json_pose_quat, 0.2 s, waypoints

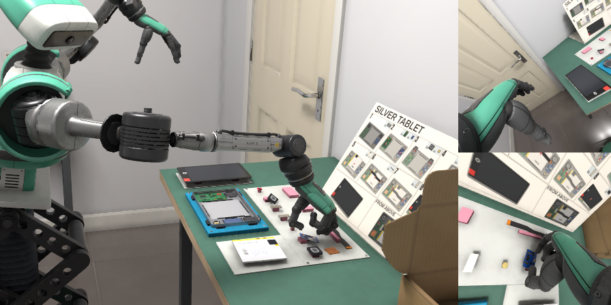R 637 -407 872, -21 3 -98, 90 -37 -21, 17, tips 17 24 106, 17 68 108, 6 43 70, -10 40 62, -21 39 56. L 400 208 1167, 0 0 -100, -100 0 0, 96, tips 15 12 123, 21 -106 124, 4 -106 125, -13 -107 122, -28 -104 102. Base. Camera 83 -1512 1494, 29 90 -33, 96 -29 3
{"right": {"position": [0.637, -0.407, 0.872], "rotation": [0.072, -0.825, -0.555, 0.078], "gripper": 0.017, "thumb": [0.017, 0.024, 0.106], "index": [0.017, 0.068, 0.108], "middle": [0.006, 0.043, 0.070], "ring": [-0.010, 0.040, 0.062], "little": [-0.021, 0.039, 0.056]}, "left": {"position": [0.400, 0.208, 1.167], "rotation": [0.000, 0.707, -0.707, 0.000], "gripper": 0.096, "thumb": [0.015, 0.012, 0.123], "index": [0.021, -0.106, 0.124], "middle": [0.004, -0.106, 0.125], "ring": [-0.013, -0.107, 0.122], "little": [-0.028, -0.104, 0.102]}, "base": [0.000, 0.000, 0.000]}

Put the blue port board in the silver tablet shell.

{"right": {"position": [0.638, -0.407, 0.871], "gripper": 0.011, "thumb": [0.018, 0.028, 0.107], "index": [0.018, 0.064, 0.108], "middle": [0.006, 0.044, 0.074], "ring": [-0.010, 0.040, 0.066], "little": [-0.021, 0.039, 0.059]}, "left": {"position": [0.400, 0.208, 1.166]}}
